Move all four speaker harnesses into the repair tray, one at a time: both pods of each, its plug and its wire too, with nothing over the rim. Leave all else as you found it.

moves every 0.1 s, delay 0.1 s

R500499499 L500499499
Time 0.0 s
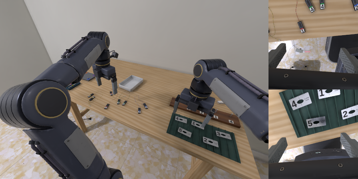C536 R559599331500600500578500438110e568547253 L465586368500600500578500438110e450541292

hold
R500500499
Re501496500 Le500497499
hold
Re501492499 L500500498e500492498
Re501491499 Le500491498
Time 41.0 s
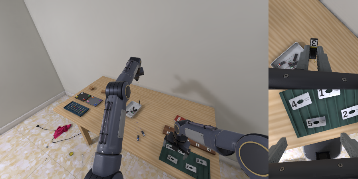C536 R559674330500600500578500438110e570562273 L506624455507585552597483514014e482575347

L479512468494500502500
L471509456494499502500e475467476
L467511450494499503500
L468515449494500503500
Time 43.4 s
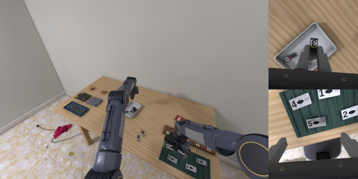C536 R559674330500600500578500438110e570562273 L496672450502595530598493518014e481597357

L480540478496500501500
L479537474494500501500
L483530480493500501500
L490523487493500501500
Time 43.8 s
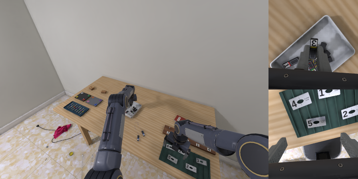C536 R559674330500600500578500438110e570562273 L490690445501597526598494518014e478601358

L494516492494500501500
L497510494496500501500
L498504496
hold
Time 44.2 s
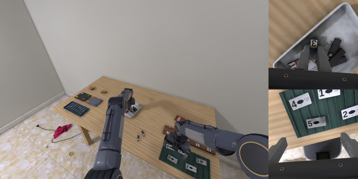C536 R559674330500600500578500438110e570562273 L487698441500598517598497518014e477607360

hold
hold
hold
hold
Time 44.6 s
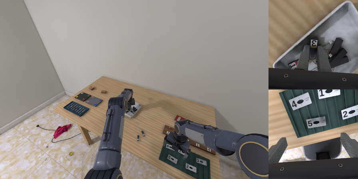C536 R559674330500600500578500438110e570562273 L487699441500599517598497518014e477608360

hold
L500499498
hold
hold
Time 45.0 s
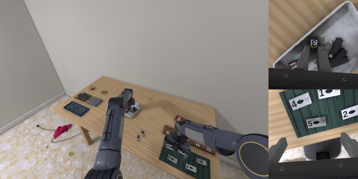C536 R559674330500600500578500438110e570562273 L487699441500599517598497518014e477608360

hold
L500498499500500500510
hold
L501499498
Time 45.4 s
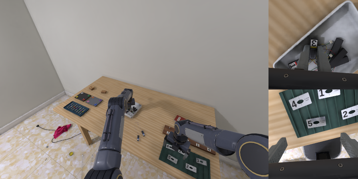C536 R559674330500600500578500438110e570562273 L487699441500599517598497518014e477608360

hold
hold
hold
hold
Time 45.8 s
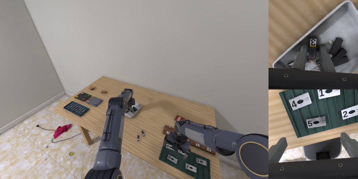C536 R559674330500600500578500438110e570562273 L487699441500599517598497518024e477608360

hold
hold
hold
hold
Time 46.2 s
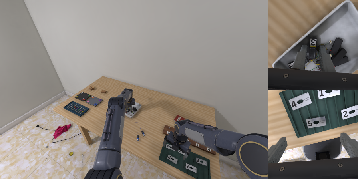C536 R559674330500600500578500438110e570562273 L487699441500599517598497518024e477608360

hold
hold
hold
hold
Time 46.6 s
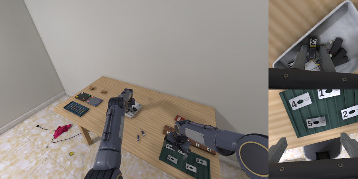C536 R559674330500600500578500438110e570562273 L487699441500599517598497518024e477608360

hold
hold
L500487498500500500506
L501474495
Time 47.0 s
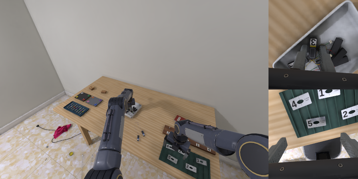C536 R559674330500600500578500438110e570562273 L487699441500599517598497518024e477608360

L507460484
L514455470499499500500
L521461455498498500500
L525476444497498500500e503448476
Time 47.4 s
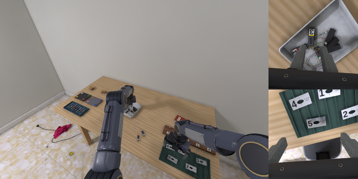C536 R559674330500600500578500438110e570562273 L490685435500599517598497519030e477592356

L528490438495498499500e505458477
L530496436494497499500e509466479
L530502436494496500500
L530506437494496500500
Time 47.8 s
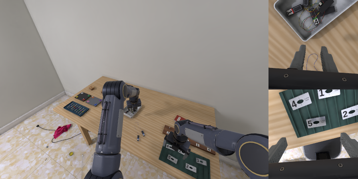C536 R559674330500600500578500438110e570563273 L501679412500599512597497522030e480573346

L528510438494497500500
L527513440495497500500
L522516450496497500500
L518517461496498499500
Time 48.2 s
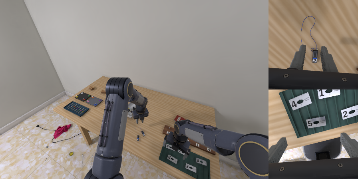C536 R559674330500600500578500438110e570563273 L512683387500600504596499527030e486566340

L511517475
L506514486
L502507495499500500500
hold
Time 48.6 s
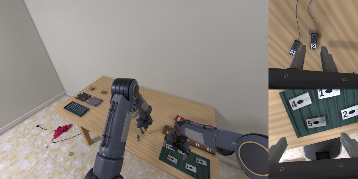C536 R559674330500600500578500438110e570563273 L517690376500600501596499529030e491567339

hold
hold
L500506499
L500513500
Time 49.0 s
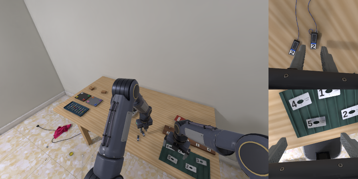C536 R559674330500600500578500438110e570563273 L517691376500600500596500529030e491567340

L500519499500499500500
L500520499
L500516499
L500510499501500500500
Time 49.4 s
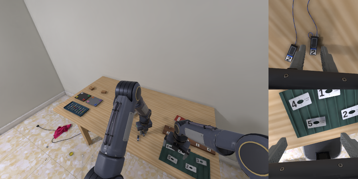C536 R559674330500600500578500438110e570563273 L517699376500600500595500530030e493572343

L500504499
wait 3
L500499499500500500481
hold
hold
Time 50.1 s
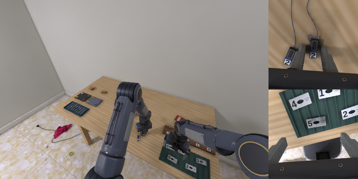C536 R559674330500600500578500438110e570563273 L517701376500600500595500530030e495574344

hold
hold
hold
hold
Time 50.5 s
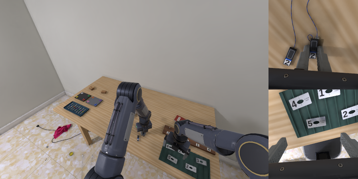C536 R559674330500600500578500438110e570563273 L517701376500600500595500530014e494574344

hold
L500493498500500500496
L499483497
L497468493
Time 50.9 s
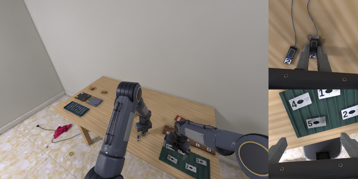C536 R559674330500600500578500438110e570563273 L517700376500600500595500530014e494574344

L494453487500501501500
L492444481500503501500
L490442477500504500500e471461466
L488441475500505500500e466464462
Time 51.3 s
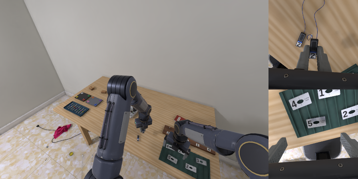C536 R559674330500600500578500438110e569563273 L515681370500600500596500527014e488561335

L488443475499505500500
L489443477499505501500
L490443479500505501500
L493453483500504501500
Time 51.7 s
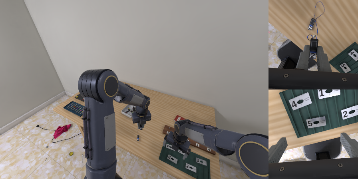C536 R559674330500600500578500438110e570562273 L510657361500600500598500521014e474547318

L496466490499503500500
L498480496
hold
hold
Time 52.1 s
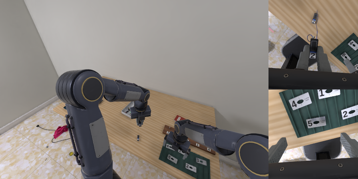C536 R559674330500600500578500438110e570563274 L508645358500600500598500517014e466542309

L501499498
hold
hold
hold
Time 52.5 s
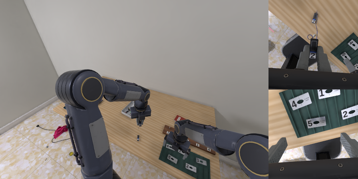C536 R559674330500600500578500438110e570563273 L508645358500600500598500517014e465542308

hold
hold
hold
hold
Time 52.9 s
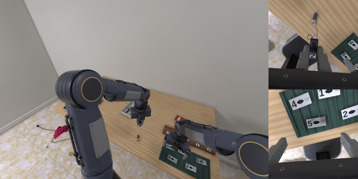C536 R559674330500600500578500438110e570563273 L508645358500600500598500517014e465542308

hold
hold
hold
hold
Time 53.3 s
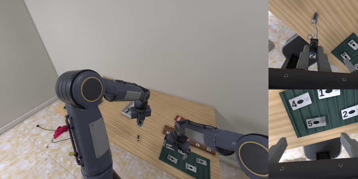C536 R559674330500600500578500438110e570563273 L508645358500600500598500517014e465542308

L500488499501501500500
L500475500
L499460504500503500500
L499454509500504500500
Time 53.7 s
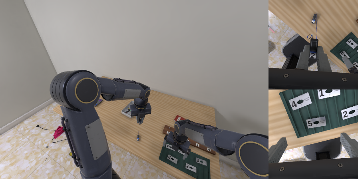C536 R559674330500600500578500438110e570563273 L508638358500600500599500516014e464542306

L499455515501504500500
L498460519502505500500
L497467528503506499500
L497477535505507499500
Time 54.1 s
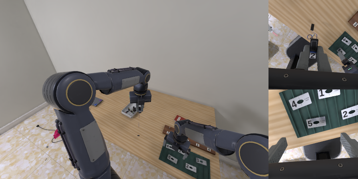C536 R559674330500600500578500438110e570563274 L508620366501600502600499509014e461541304

L497486544507508499500
L496491552508508499500
L495494560509508499500
L495496565509509500500
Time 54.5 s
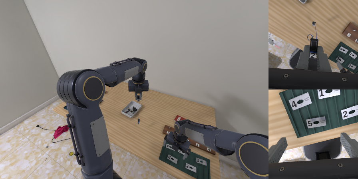C536 R559674330500600500578500438110e570563274 L506615385503599511600497498014e465543310

L494498568510509500500
L494499570510509501500
L494501568510508501500
L494502567510508501500
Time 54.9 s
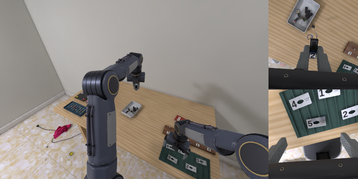C536 R559674330500600500578500438110e570562273 L504614413505597522599499485014e474550324

L493504560510507501500
L492505553510507501500
L493508543509506502500
L493512535508505502500
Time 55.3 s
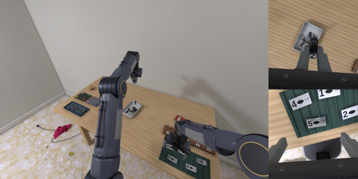C536 R559674330500600500578500438110e570562273 L501617437506594533597503475014e479565340

L493517525506504502500
L493522517504504501500
L493525509501503501500
L492525503499502501500
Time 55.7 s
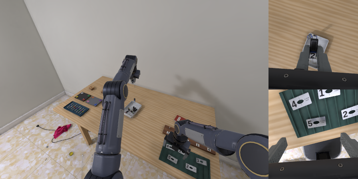C536 R559674330500600500578500438110e570562273 L498625448506592539595507469014e480574347

L491521494497501501500
L488516483496500502500
L480510467495499502500
L472508454494500502500
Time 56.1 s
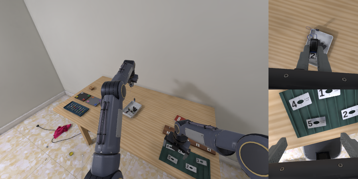C536 R559674330500600500578500438110e570562273 L493634444504594535594508468014e477574347

L467509449494500502500
L466514449494500502500
L468518451493499502500
L471521455493500502500
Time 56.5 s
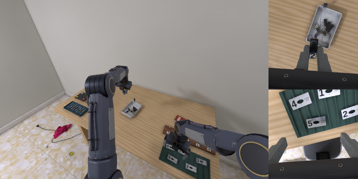C536 R559674330500600500578500438110e570562273 L480639425502596528594508468014e469560335

L473524458493500501500
L474525460493500501500
L477526463493500501500
L481525468494500501500
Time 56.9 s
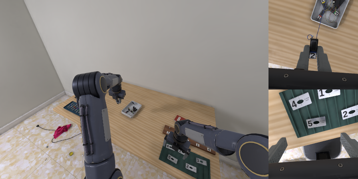C536 R559674330500600500578500438110e570562273 L469649408500598518594506467014e463555328

L485520475494500500500
L490515482494500500500
L501511495494500500500
L513509507494500500500
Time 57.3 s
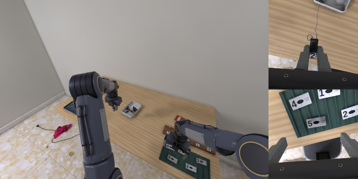C536 R559674330500600500578500438110e570562273 L463657400500599510594504467014e460555328

L525505523495500500500
L532503534496500500500
L538502544
L542504550501500499500
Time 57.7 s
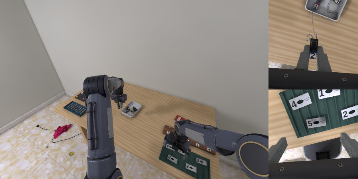C536 R559674330500600500578500438110e570562273 L474660410500600503594501467014e465563338

L544515553504500499500
L542527553506500499500
L535539546506500499500
L525545534505500499500
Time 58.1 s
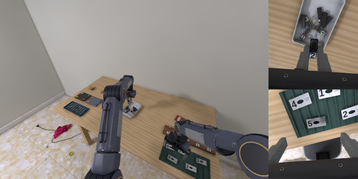C536 R559674330500600500578500438110e570562273 L491668432501600507594501467014e477583352

L510548511
L495544488501500500500
L485538473498500500500
L484532471496500501500
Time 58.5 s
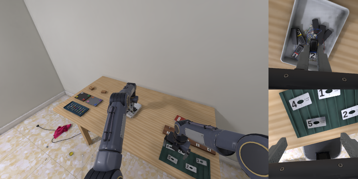C536 R559674330500600500578500438110e570562273 L494687434501600509594502467014e481598357

L488527476495500501500
L492520484495500501500
L495513490496500500500
L497510493497500500500
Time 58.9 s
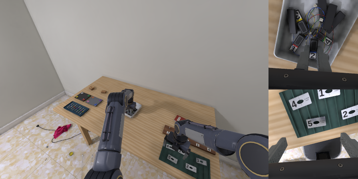C536 R559674330500600500578500438110e570562273 L489697426500600502594500467014e478598358

hold
hold
hold
hold
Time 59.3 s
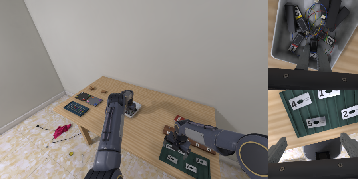C536 R559674330500600500578500438110e570562273 L489699425500600500594500467014e478600358

hold
hold
hold
hold
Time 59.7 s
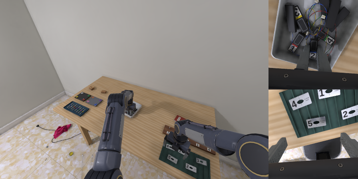C536 R559674330500600500578500438110e570562273 L489699425500600500594500467014e478600358

hold
hold
hold
L500499498500500500510
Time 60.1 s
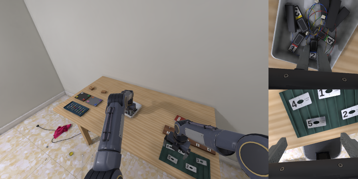C536 R559674330500600500578500438110e570562273 L489699425500600500594500467014e478600358

hold
L500499499
hold
hold
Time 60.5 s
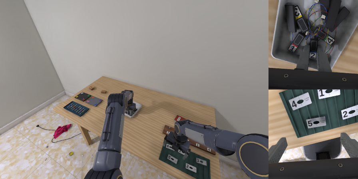C536 R559674330500600500578500438110e570562273 L489699426500600500594500467018e478600358

hold
hold
L500493498
L500483498
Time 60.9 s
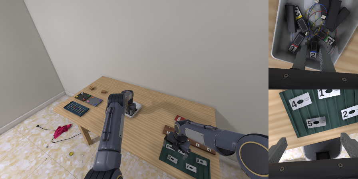C536 R559674330500600500578500438110e570562273 L489699425500600500594500467024e478601358

L500473499
L500466499
L500472498
L500485498
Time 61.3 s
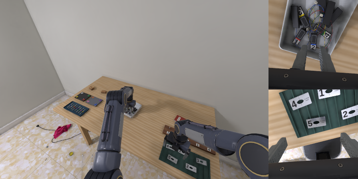C536 R559674330500600500578500438110e570562273 L489688425500600500594500467024e477594357

hold
hold
L500497499500500500540
L500489499500500500540
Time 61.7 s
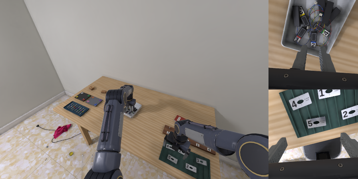C536 R559674330500600500578500438110e570562273 L489687425500600500594500467024e477592356

L498479498501500500540
L493465497501500500540
L486455495500500500540
L476451493500500500540
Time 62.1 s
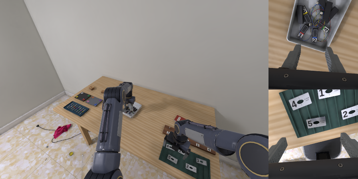C536 R559674330500600500578500438110e570562273 L487677425500600501594500467057e476587354

L470459490500500500536
L467467490
L470476491
L477485493
